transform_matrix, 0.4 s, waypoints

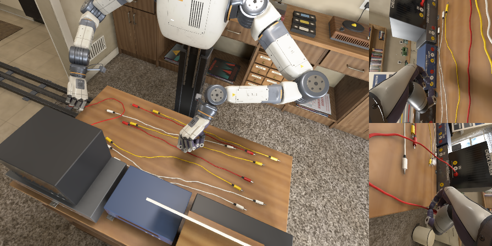R 484 -348 842, 40 -34 -85, 63 78 -1, 0, tips 18 38 106, 19 55 107, 6 46 63, -10 43 56, -22 42 50. L 508 205 907, 37 39 -84, -70 71 2, 5, tips 18 -33 106, 18 -62 108, 6 -43 74, -10 -40 66, -21 -39 59. Camera 900 251 1572, -60 -15 -79, -36 93 10
right matrix: -0.664 0.629 0.404 0.484 0.529 0.777 -0.342 -0.348 -0.529 -0.013 -0.848 0.842; gripper: 0.000; thumb: 0.018 0.038 0.106; index: 0.019 0.055 0.107; middle: 0.006 0.046 0.063; ring: -0.010 0.043 0.056; little: -0.022 0.042 0.050
left matrix: -0.609 -0.703 0.367 0.508 -0.584 0.710 0.393 0.205 -0.538 0.025 -0.843 0.907; gripper: 0.005; thumb: 0.018 -0.033 0.106; index: 0.018 -0.062 0.108; middle: 0.006 -0.043 0.074; ring: -0.010 -0.040 0.066; little: -0.021 -0.039 0.059

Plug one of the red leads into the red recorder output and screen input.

right matrix: -0.607 0.701 0.375 0.469 0.593 0.714 -0.374 -0.353 -0.530 -0.004 -0.848 0.822; thumb: 0.018 0.043 0.104; index: 0.020 0.048 0.103; middle: 0.006 0.045 0.062; little: -0.022 0.041 0.051
left matrix: -0.496 -0.816 0.297 0.492 -0.685 0.578 0.442 0.291 -0.533 0.016 -0.846 0.904; thumb: 0.018 -0.033 0.107; index: 0.017 -0.062 0.108; middle: 0.006 -0.044 0.074
